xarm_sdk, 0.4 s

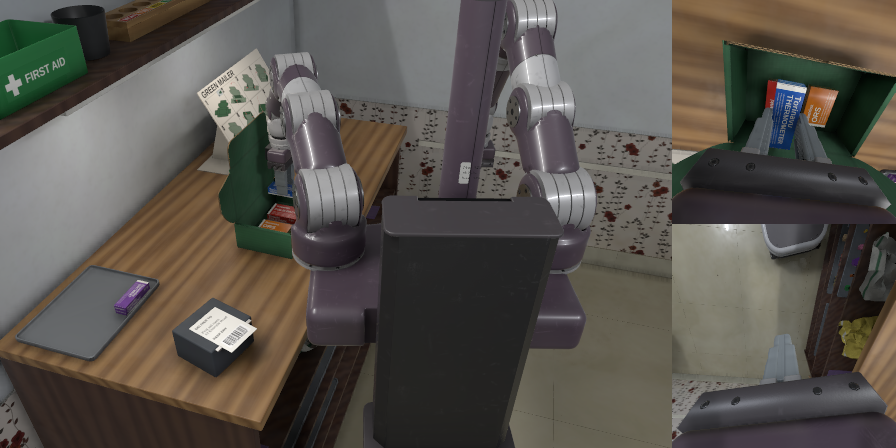R 457 -134 172, 0 0 -100, 1 100 0, 0. L 561 325 112, -2 0 -100, -95 31 2, 33. Base. Camera -746 152 908, 82 2 -57, 3 -100 -1
right.set_servo_cartesian([457.2, -133.5, 172.4, -179.8, 0.0, 179.5])
right.set_gripper_position(0)
left.set_servo_cartesian([560.8, 324.8, 112.0, 179.1, -0.3, -108.3])
left.set_gripper_position(294)
base.move(0.0, 0.0, 0.0)

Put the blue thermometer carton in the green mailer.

right.set_servo_cartesian([456.7, -133.1, 172.7, -179.8, -0.1, 179.5])
right.set_gripper_position(4)
left.set_servo_cartesian([567.3, 328.1, 50.7, 179.6, 0.3, -107.2])
left.set_gripper_position(0)
base.move(-0.1, 0.1, 0.0)
